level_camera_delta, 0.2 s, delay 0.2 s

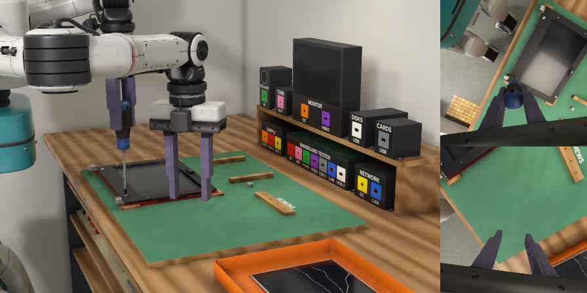R -60 391 1165, 0 100 0, 95 0 -30, 50. L -205 301 1357, 0 100 0, 52 0 85, 31. Base. Camera 489, 0 25 97, 100 2 0

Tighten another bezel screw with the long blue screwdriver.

R500500500 L501493501500452500469 B500500500
